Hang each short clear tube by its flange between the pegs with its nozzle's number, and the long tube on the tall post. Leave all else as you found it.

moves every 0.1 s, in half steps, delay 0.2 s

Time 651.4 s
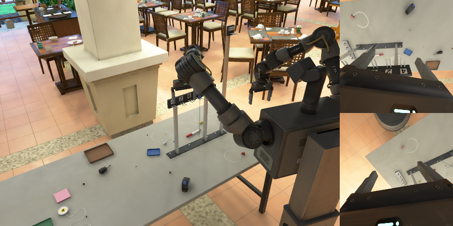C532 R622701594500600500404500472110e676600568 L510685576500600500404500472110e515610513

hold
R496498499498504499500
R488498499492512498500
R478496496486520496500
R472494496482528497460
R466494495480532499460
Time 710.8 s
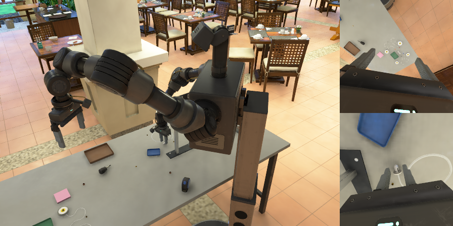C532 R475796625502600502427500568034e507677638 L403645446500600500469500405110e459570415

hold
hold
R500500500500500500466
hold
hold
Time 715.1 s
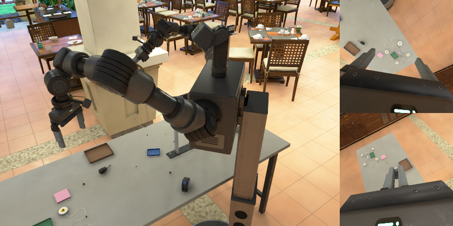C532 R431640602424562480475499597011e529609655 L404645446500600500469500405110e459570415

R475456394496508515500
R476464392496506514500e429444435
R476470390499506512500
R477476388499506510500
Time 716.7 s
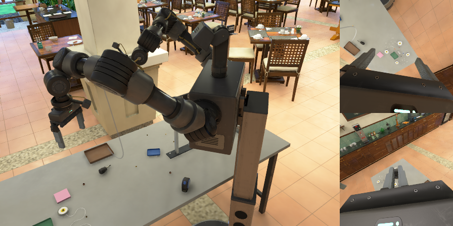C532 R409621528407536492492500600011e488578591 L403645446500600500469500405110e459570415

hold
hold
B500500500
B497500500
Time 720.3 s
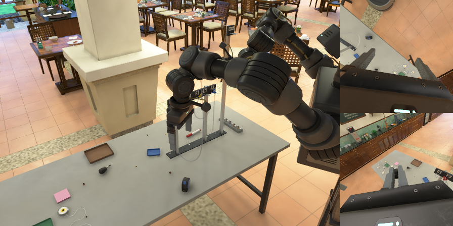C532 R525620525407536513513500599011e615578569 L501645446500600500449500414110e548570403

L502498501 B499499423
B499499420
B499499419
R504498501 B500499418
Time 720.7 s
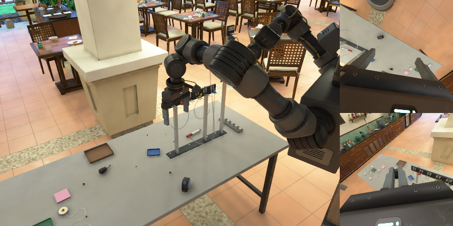C532 R538621551412536530533500595011e633578575 L499645478500600500433500426110e539570423

B500499421
B499499422
B499498427
B499498431
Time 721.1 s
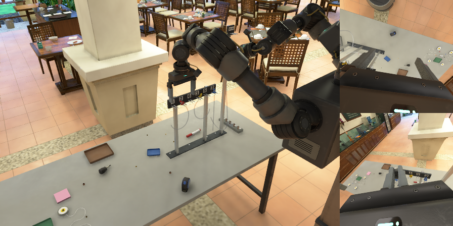C532 R566621582423536553557500582011e667578579 L509645522500600500415500447110e531570462

R501498496 B499498439
B499498445
B499498452
R497500497 L497500497 B499498462
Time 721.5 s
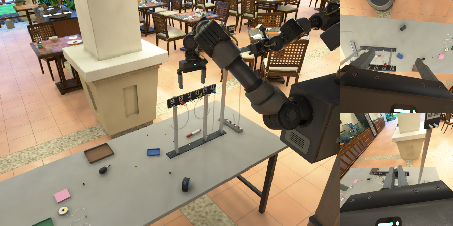C532 R590621598435536567572500570011e688578576 L522645550500600500407500464110e533570487

B499498471
B499498480
L497500495 B500498490
R497500497 L497500495
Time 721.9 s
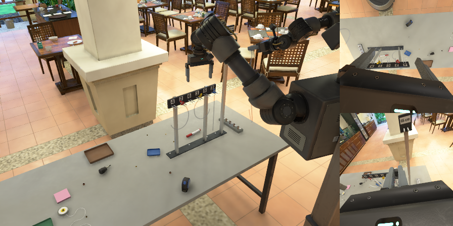C532 R602621604441536573578500563011e698578573 L530645563500600500404500473110e535570499

R496500499
hold
hold
hold
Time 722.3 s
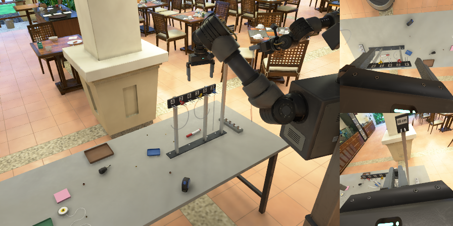C532 R602621604442536573578500562011e698578573 L530645563500600500404500473110e535570499

hold
B500500500
R491496504502502501500
R472486511505504504500
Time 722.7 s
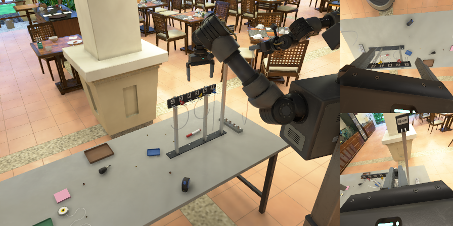C532 R602621604442536573578500563011e698578573 L530645562500600500404500473110e535570499

R456474523511506507500
R453464541514508510500
R463458560515510512500
R478454579517510513500
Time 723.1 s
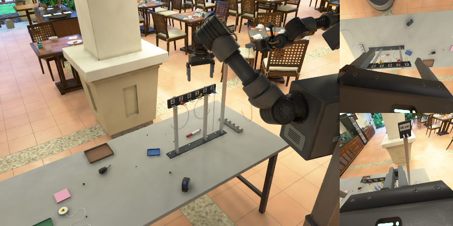C532 R595616608443529577581499559011e691579571 L530645562500600500404500473110e535570499

R495454588517508513500
R506458583516506511500
R512468570512506509500e516506511
R512476553511504507500
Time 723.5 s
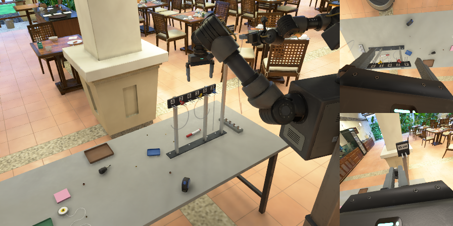C532 R592607625446516583584500554011e690582573 L530645563500600500404500473110e535570499

R507482533507502504500
R505492514
hold
R502500501
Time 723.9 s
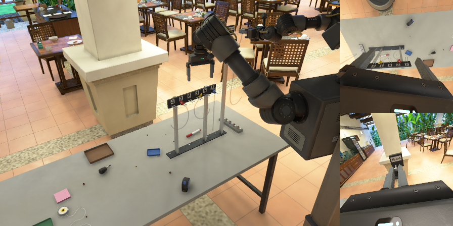C532 R593604633448510585585500553011e692583575 L530645563500600500404500473110e535570499

hold
hold
hold
hold
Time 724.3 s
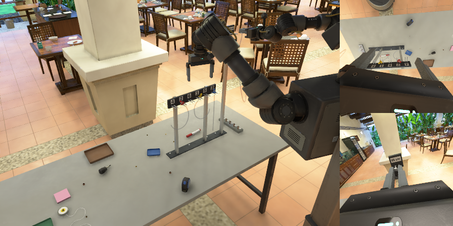C532 R594604633448510585585500553011e692583575 L530645563500600500404500473110e535570499

hold
hold
hold
hold
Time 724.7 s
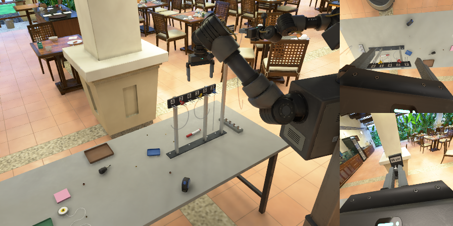C532 R593604633448510585585500552011e692583575 L530645563500600500404500473110e535570499

hold
hold
hold
hold
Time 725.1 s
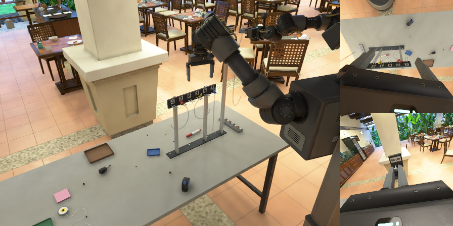C532 R594604633448510585585500552011e692583575 L530645563500600500404500473110e535570499

hold
hold
hold
hold
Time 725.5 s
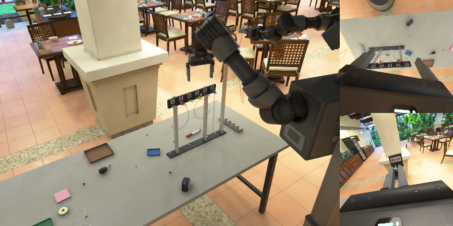C532 R594604633448510585585500552011e692583575 L530645563500600500404500473110e535570499

hold
hold
hold
hold
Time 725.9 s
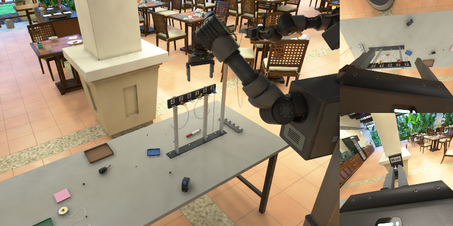C532 R593604633448510585585500552011e692583575 L530645563500600500404500473110e535570499

hold
hold
hold
hold
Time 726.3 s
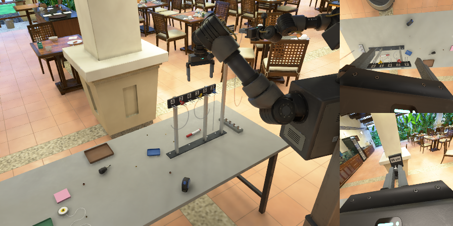C532 R594604633448510585585500552011e692583575 L530645563500600500404500473110e535570499

hold
hold
hold
hold
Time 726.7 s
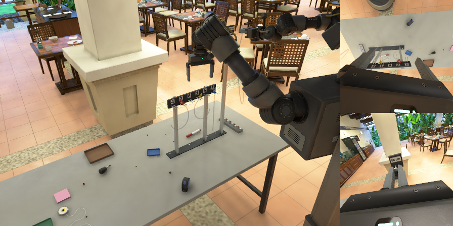C532 R593604633448510585585500552011e692583575 L530645563500600500404500473110e535570499

hold
hold
hold
hold
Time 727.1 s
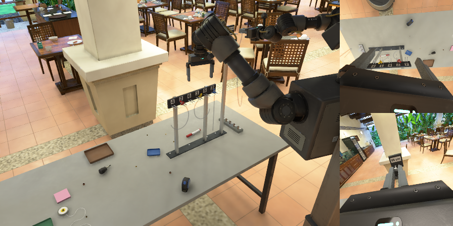C532 R594604633448510585585500552011e692583575 L530645563500600500404500473110e535570499

hold
hold
hold
hold
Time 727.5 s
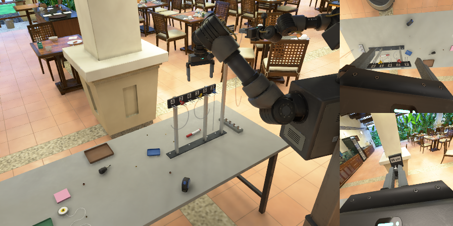C532 R594604633448510585585500552011e692583575 L530645563500600500404500473110e535570499

hold
hold
hold
hold
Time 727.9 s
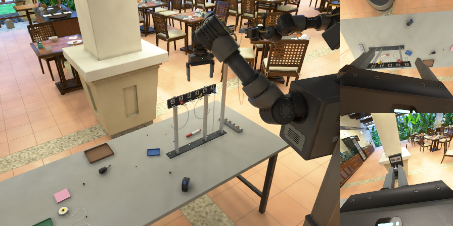C532 R594604633448510585585500552011e692583575 L530645563500600500404500473110e535570499

hold
hold
hold
hold
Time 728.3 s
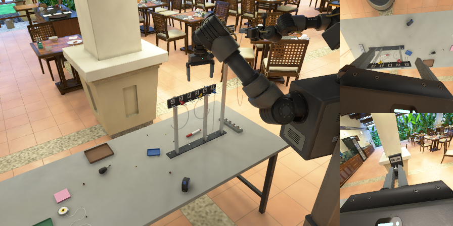C532 R594604633448510585585500552011e692583575 L530645563500600500404500473110e535570499

hold
hold
hold
hold
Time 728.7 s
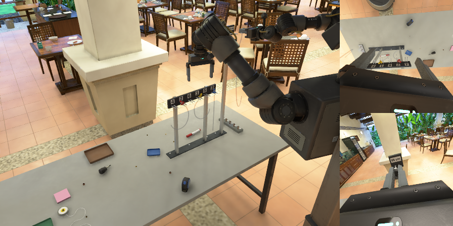C532 R594604633448510585585500552011e692583575 L530645563500600500404500473110e535570499

hold
hold
R499500502
R487502517
R474506534
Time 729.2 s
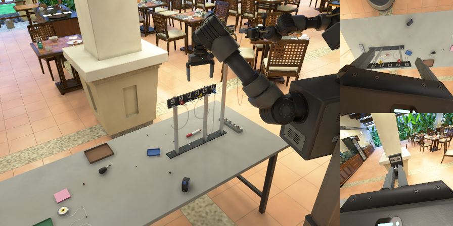C532 R593604633448510585585500552011e692583575 L530645563500600500404500473110e535570499

R469508543
R469508543
R475506537
R481506530500500500500
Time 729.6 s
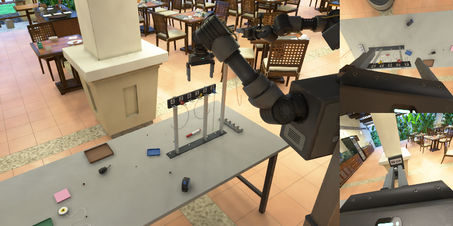C532 R589605640448511585585500552011e687587575 L530645563500600500404500473110e535570499

R488508520
R492510512
hold
R499502502500500500519
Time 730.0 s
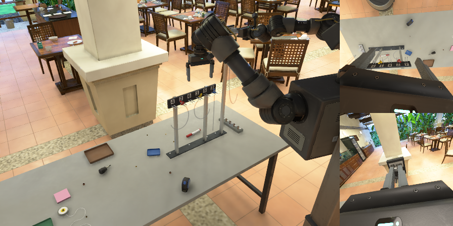C532 R585606645448511585585500552011e684590576 L530645563500600500404500473110e535570499

hold
hold
hold
hold
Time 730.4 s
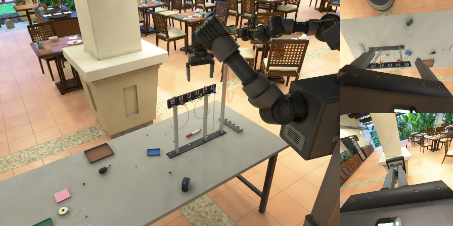C532 R584607646448511585585500552023e683590576 L530645563500600500404500473110e535570499

hold
hold
hold
R514496481
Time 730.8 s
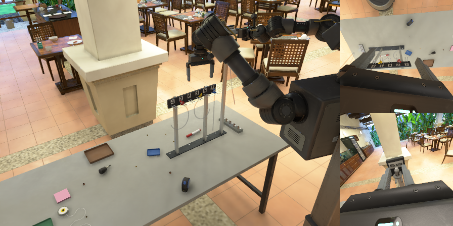C532 R585607646448511585585500552030e683590576 L530645563500600500404500473110e535570499

R526492459
R539486442
R543484433e538464492
R545484434e534464489
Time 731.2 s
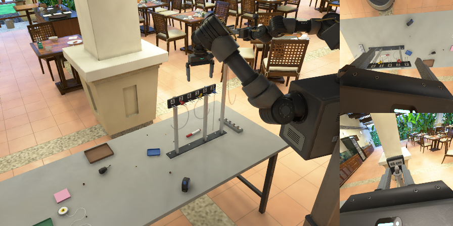C532 R588606641448511585585500552030e688587576 L530645563500600500404500473110e535570499

R543484435500500500540e530468488
R540490436500500500540e524472488
R540496436498500499540
R540498436498502499540
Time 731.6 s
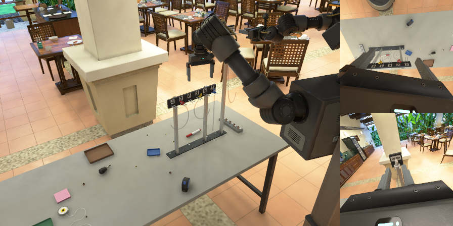C532 R597603627448510585585500553032e695580574 L530645562500600500404500473110e535570499

R540500436500502500540
R534498445500500500540e505464468
R526498459500500500528e502458461
R514500479e500470471
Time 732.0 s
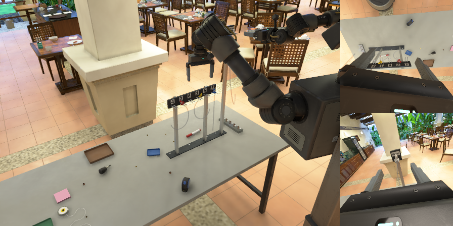C532 R604603615448510585585500553090e698575570 L530645563500600500404500473110e535570499

Re497488489
hold
R501500502
R502500501
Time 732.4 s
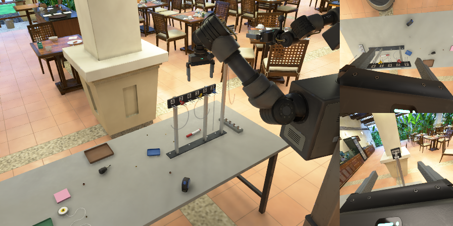C532 R607603610448510585585500553110e698571566 L530645562500600500404500473110e535570499

hold
hold
hold
hold
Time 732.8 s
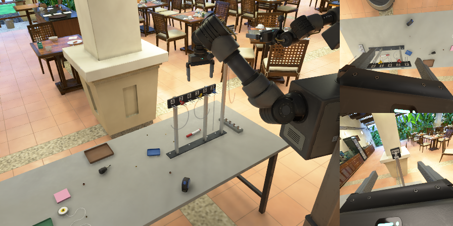C532 R607603611448511585585500552110e698571566 L530645563500600500404500473110e535570499

hold
hold
hold
hold
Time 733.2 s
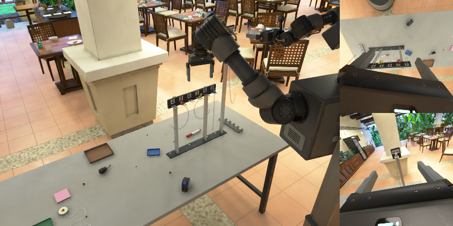C532 R607603611448511585585500552110e698571566 L530645563500600500404500473110e535570499

hold
hold
hold
hold
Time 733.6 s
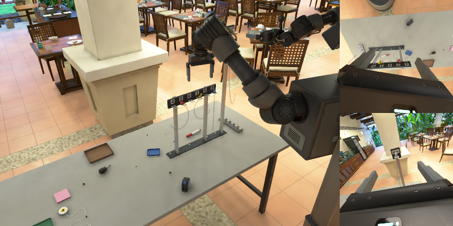C532 R607603611448510585585500552110e698571566 L530645562500600500404500473110e535570499

hold
hold
hold
hold
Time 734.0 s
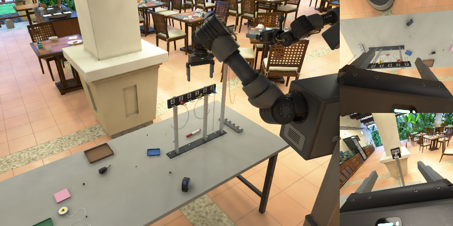C532 R607603611448511585585500552110e698571566 L530645563500600500404500473110e535570499

hold
hold
hold
hold
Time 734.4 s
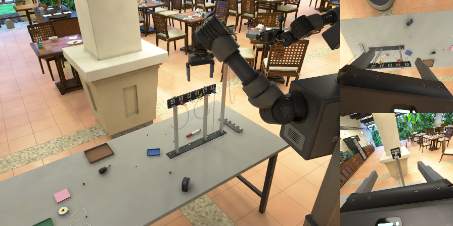C532 R607603611448511585585500552110e698571566 L530645563500600500404500473110e535570499

done
